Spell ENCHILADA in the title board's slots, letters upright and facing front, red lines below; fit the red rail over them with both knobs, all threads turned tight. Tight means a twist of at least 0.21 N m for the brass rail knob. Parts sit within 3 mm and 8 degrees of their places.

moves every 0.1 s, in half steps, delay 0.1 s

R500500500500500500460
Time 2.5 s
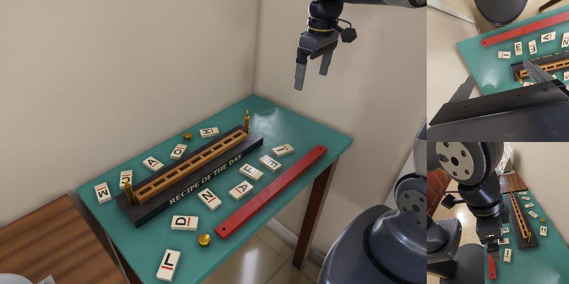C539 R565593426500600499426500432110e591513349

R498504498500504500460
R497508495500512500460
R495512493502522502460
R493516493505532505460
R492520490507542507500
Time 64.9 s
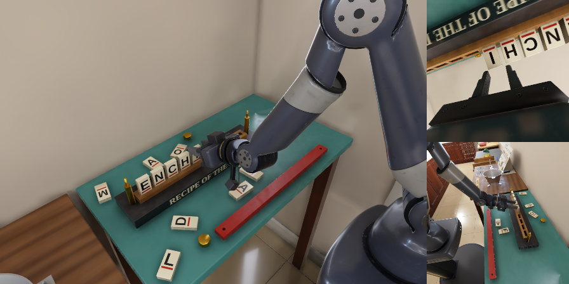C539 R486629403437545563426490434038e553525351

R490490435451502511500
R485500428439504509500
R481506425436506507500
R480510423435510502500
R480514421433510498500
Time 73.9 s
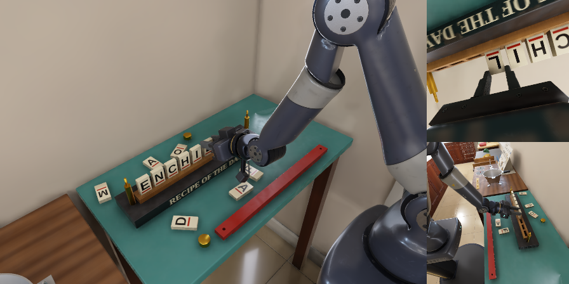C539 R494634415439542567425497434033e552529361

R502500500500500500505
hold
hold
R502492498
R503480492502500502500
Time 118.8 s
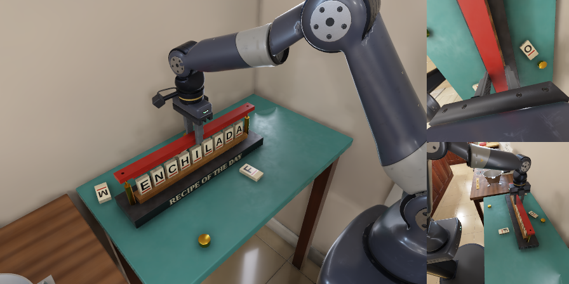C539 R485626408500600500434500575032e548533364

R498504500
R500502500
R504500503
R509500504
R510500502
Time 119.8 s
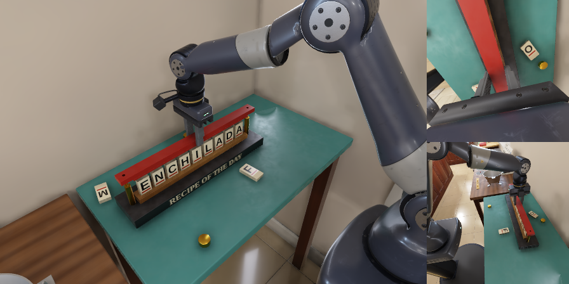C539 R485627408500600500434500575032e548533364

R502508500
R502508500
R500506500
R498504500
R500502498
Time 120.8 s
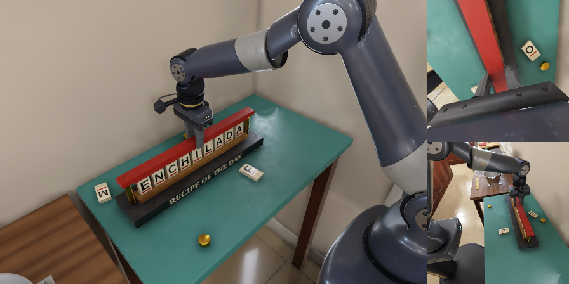C539 R485630408500600501434500575032e548533364

R503502505
R502506502
R502508498
R501506496
R502506498
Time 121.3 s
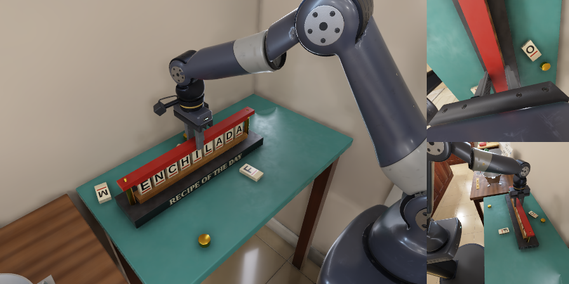C539 R485631408501600501434500575032e547534365

R502508498
R502510498
R502514498
R502518498
R502498500500500500500
hold
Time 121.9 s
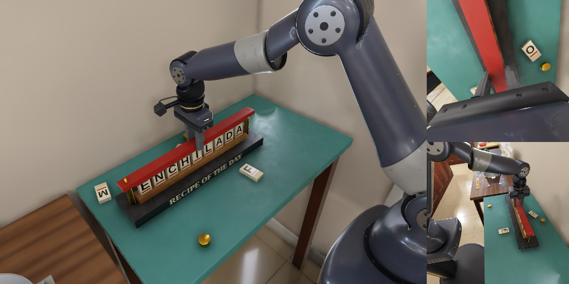C539 R485631408500600501434500575032e547534365

hold
R502498498
hold
R502496498500500500500
hold
R500498500
hold
R504498501
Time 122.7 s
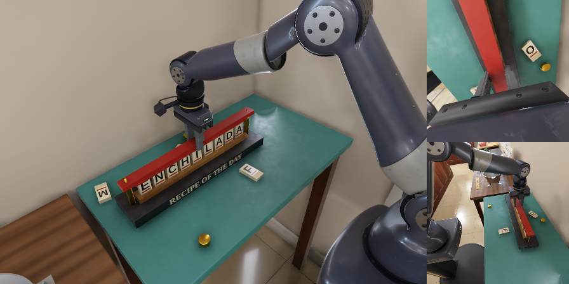C539 R485631408500600500434500575032e547534365

R510498500
R509498498
R503498494
R500498498
R502498502
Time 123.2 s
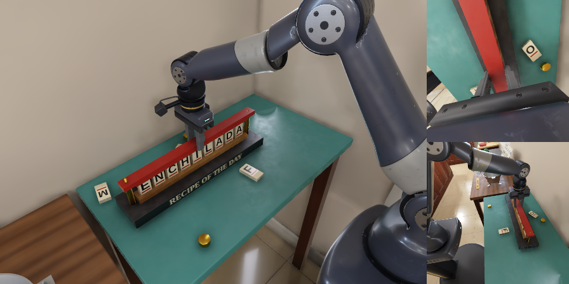C539 R485632408500600501434499575032e547534365

R503500507
R504502503
R504504499500502500500
R502506498
R502506498
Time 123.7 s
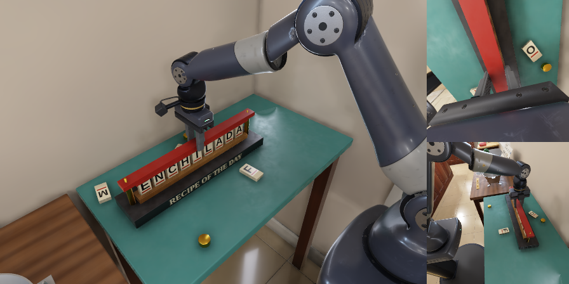C539 R485633408499600499434500575032e547535365

R502506498
R502504498
hold
hold
R502498500500500500500
hold
hold
hold
R502498498500500500512
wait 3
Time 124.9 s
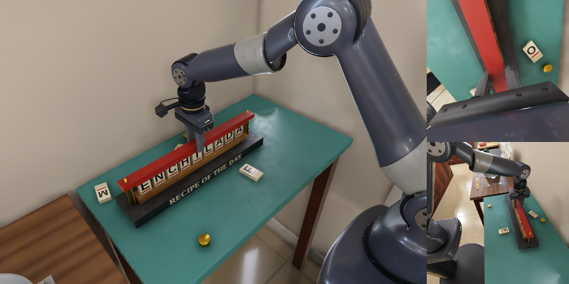C539 R485633408499600499434500575032e547535366

hold
hold
R502496500
R502486498504500501500
R503474494506496503500
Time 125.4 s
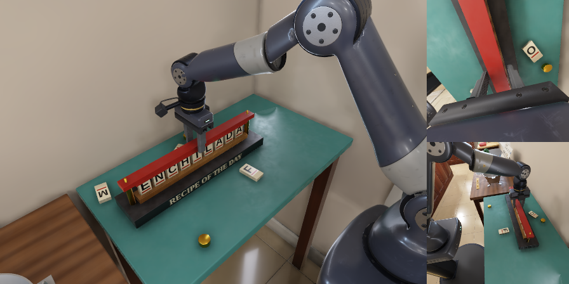C539 R485632408499600500434499575044e547534365

R504464480505486505500
R504460468505472507500
R504466456505456505500
R503476448506444503500
R504488444504438501500
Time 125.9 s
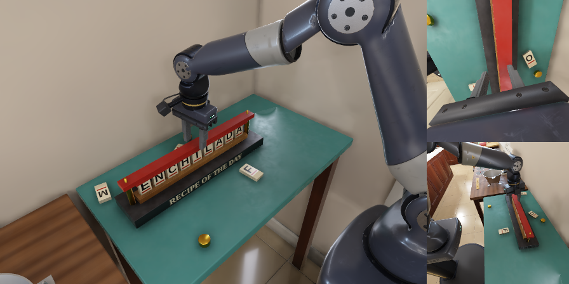C539 R486624399494600504414493551044e553527357

R505494440504436501500
R507500440504438499500
R507502438504436499500
R507508438504436499500
R505510440504436499500
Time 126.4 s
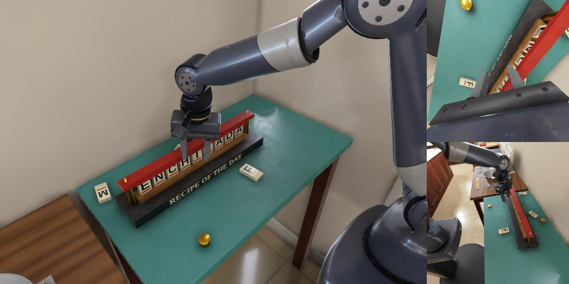C539 R487624383492600504401492493044e557522349

R505512440504436499500
R507514440504436499500
R507516438504434499500
R507518440504434499500
R507520442503436496500
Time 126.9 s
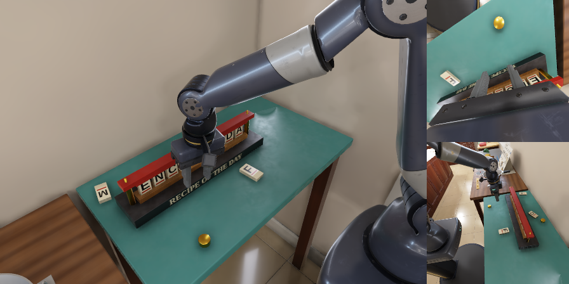C539 R488629366491600503422495437044e558520343

R507524440503436496500
R507528440503436496500
R506530444503436496500
R507534448503440496500
R506538454501448494500
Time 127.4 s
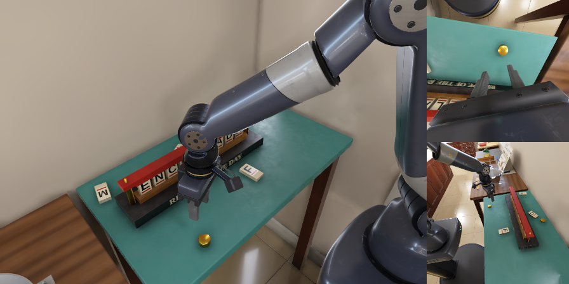C539 R490637351493600501471499404044e555521338

R507542463499460492500
R505544470499472492500
R505538483499486494500
R505526493499496496500
R504512501498500498500
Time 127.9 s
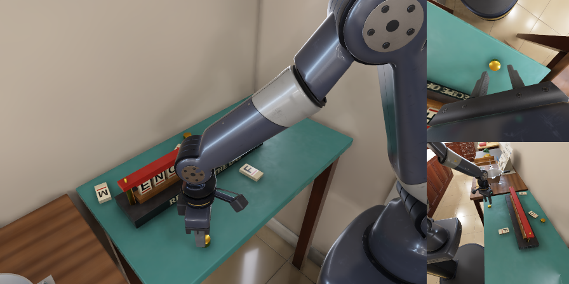C539 R491647344500600500493500400044e547526337

hold
hold
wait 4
R502498502
hold
hold
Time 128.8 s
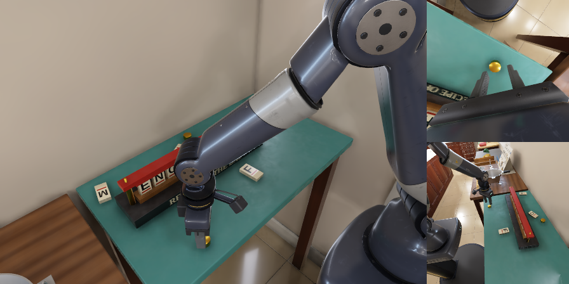C539 R491647345500600500493500400044e547526337

R502500500
R503506505500498500500
R504514509500496500500
R506522509500496500500
R505528507
R504530503500498500500
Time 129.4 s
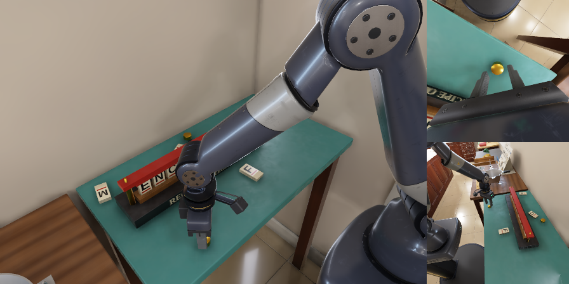C539 R491652346500600500495500400044e544528338

R504526501
R502518500
R502510502500500500471
hold
R502500500
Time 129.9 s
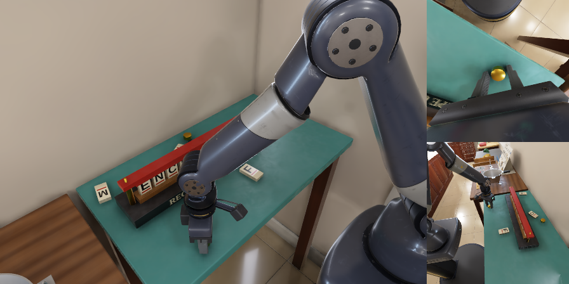C539 R492657347501600500496500400031e541531339

hold
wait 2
R502496500500500502500
R500484500499500504500
R498466502501500506500
R495444505502496511500
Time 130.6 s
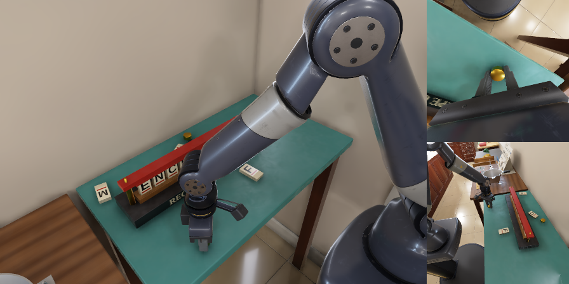C539 R491655346499600500496500400029e544528338

R488430508504488513500
R477426512504468511500
R468432517507450507500
R466444520508440503500
R465454522506436499500
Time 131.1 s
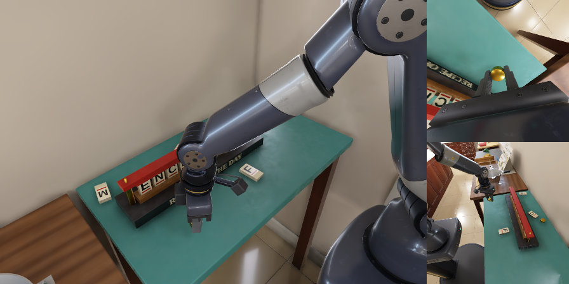C539 R485638349489599502524504403029e553522338

R463462522507434497500
R463466524507434495500
R465470522507436495500
R463470522507434497500
R463472522507434497500
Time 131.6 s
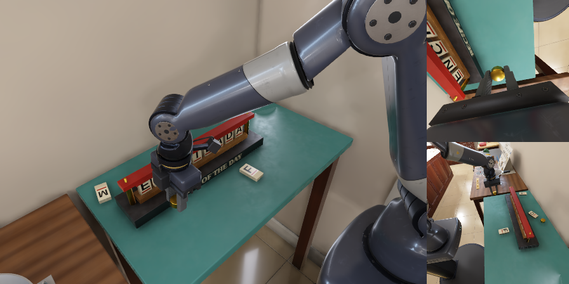C539 R475628355492600501575507435029e549525340

R463474522505432495500
R463476522505432495500
R463476522503434496500
R463476522503434496500
R465478522503434496500
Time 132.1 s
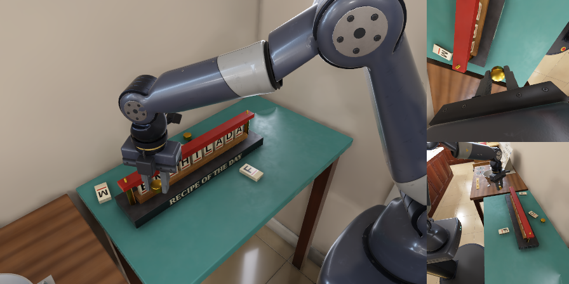C539 R464622361495600501600505492029e542531343

R465480522503432496500
R465480522502432498500
R465482522502434498500
R466484520502434498500
R468486519500436498500
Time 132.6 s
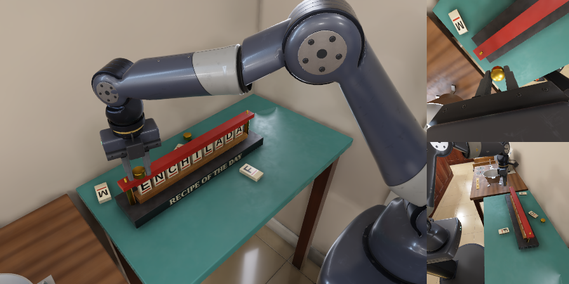C539 R454617367498600501585502552029e534538346

R470488519500440498500
R475494516500452498500
R479500512500462498500
R486506510500476498500
R493512505500488500500
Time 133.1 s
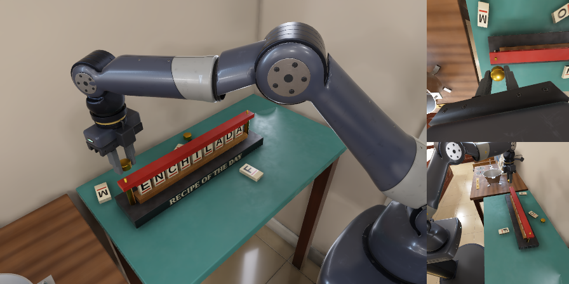C539 R446616371500600500553500585029e527547349

R498508502
R502502500
hold
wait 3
R502500500
R500504500
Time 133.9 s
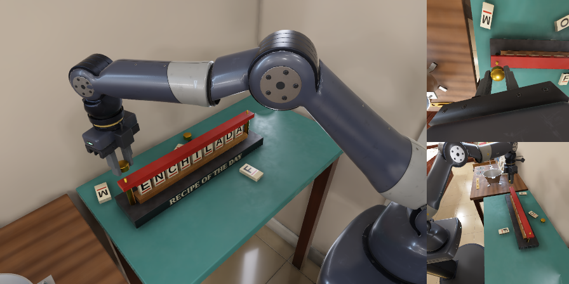C539 R445618371500600500550500586029e526548349

R500508502
R500510502
R500508502
R500508500
R500508500
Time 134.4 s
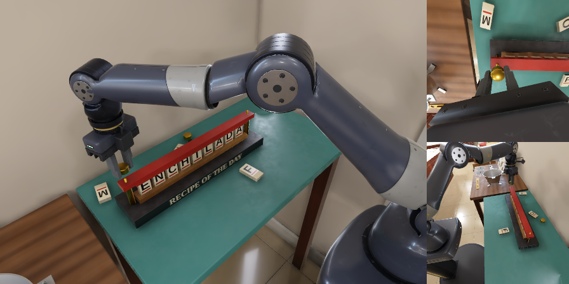C539 R444620372500600500550500586029e525550349

R500510500
R502508500
R504508501
R504508501
R502510500
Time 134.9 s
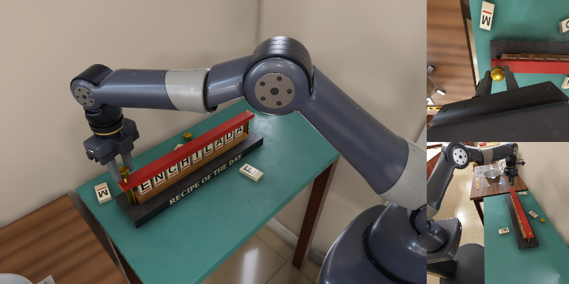C539 R444623372500600500550500586029e525551350

R502508498
R502508498
R502506500
R504508501
R504508501
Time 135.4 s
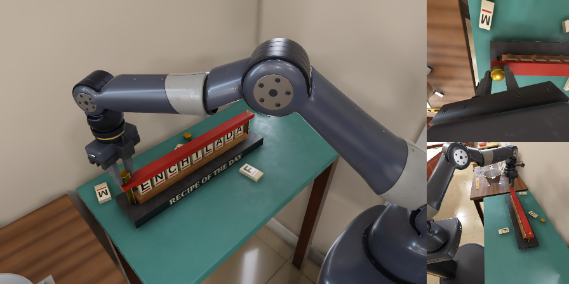C539 R444626372500600500550500586029e524551350

R502506498
R504504501
hold
hold
R504502501500548500500
R502500500500598500500
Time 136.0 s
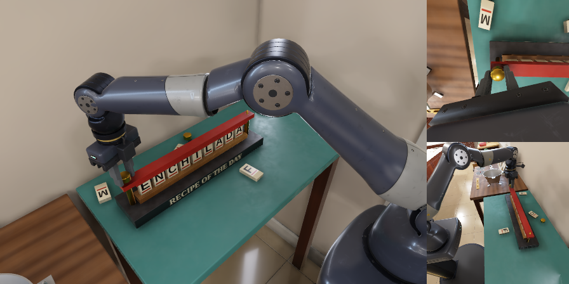C539 R444627372500600500553500585029e524551350

R504500501500620500500
R504500501500618500500
R504500501500618500500
R504500501498620500500
R504500501498620502500
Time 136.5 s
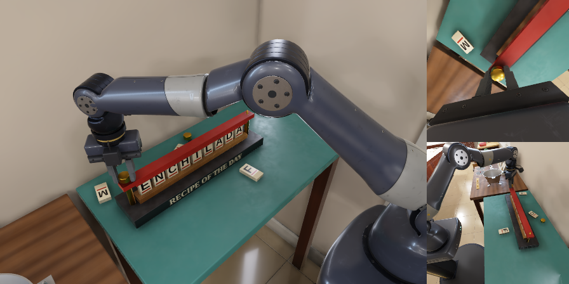C539 R444627372500600500600500491029e524552350

R504500501500616500500
R504500501500618500500
R504500501500618500500
R504500501500620500500
R504500501500620500500
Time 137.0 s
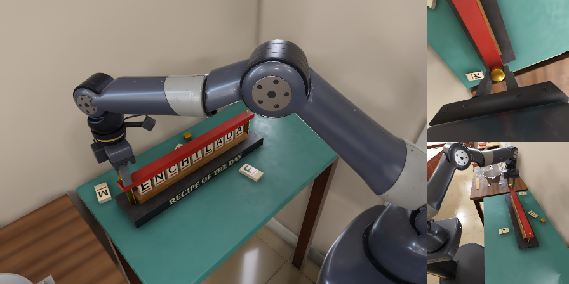C539 R444627372500600500537500407029e524552350

R504500501500618500500
R504500501500618502500
R504500499500620502500
R504500499500618500500
R504500499498618500500
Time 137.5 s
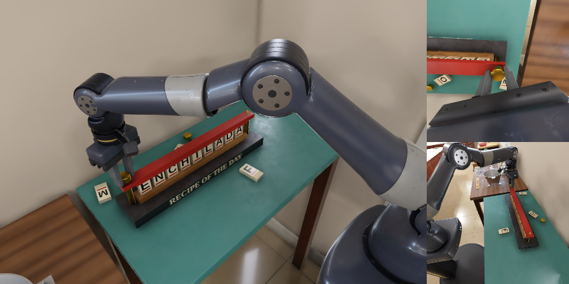C539 R444627372500600500433500425029e524552350

R504500499498618502500
R504500499498618502500
R504500499500618502500
R504500499500620502500
R504500499500618502500
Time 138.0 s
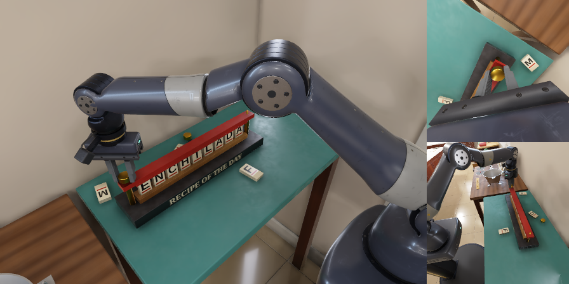C539 R444627372500600500404500527029e524552350

R502500498500618502500
R502498498500620502500
R502498500500618502500
R502498500500610502500
R502498500500572500500
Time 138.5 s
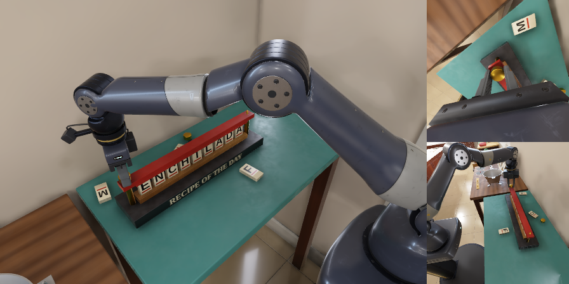C539 R444627372500600500479500598029e524552350

hold
hold
hold
R502500500500500502510
hold
